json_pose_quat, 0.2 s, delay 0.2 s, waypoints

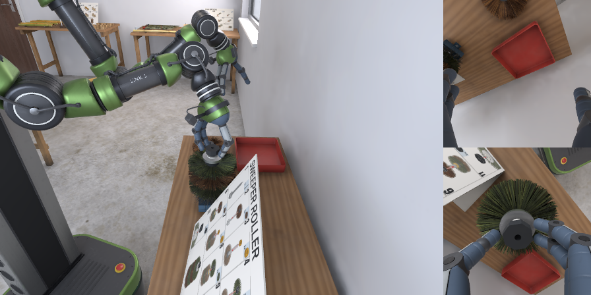R 592 168 210, -1 1 -100, -93 36 1, 44, tips 0 -32 145, 12 30 147, -12 30 147. L 557 487 274, 35 -13 -93, 34 94 0, 126, tips 0 85 140, 12 -84 141, -12 -84 141. Base. Camera 802 -397 601, -26 80 -54, 94 33 3
{"right": {"position": [0.592, 0.168, 0.210], "rotation": [0.002, 0.565, -0.825, -0.005], "gripper": 0.044, "thumb": [0.000, -0.032, 0.145], "index": [0.012, 0.030, 0.147], "middle": [-0.012, 0.030, 0.147]}, "left": {"position": [0.557, 0.487, 0.274], "rotation": [0.188, 0.167, 0.967, -0.033], "gripper": 0.126, "thumb": [0.000, 0.085, 0.140], "index": [0.012, -0.084, 0.141], "middle": [-0.012, -0.084, 0.141]}, "base": [0.000, 0.000, 0.000]}

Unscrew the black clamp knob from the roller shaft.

{"right": {"position": [0.593, 0.168, 0.211], "rotation": [0.003, 0.295, -0.956, -0.002], "gripper": 0.034, "thumb": [0.000, -0.026, 0.145], "index": [0.012, 0.024, 0.147], "middle": [-0.012, 0.025, 0.147]}, "left": {"position": [0.557, 0.486, 0.275], "index": [0.012, -0.085, 0.141], "middle": [-0.012, -0.085, 0.141]}}
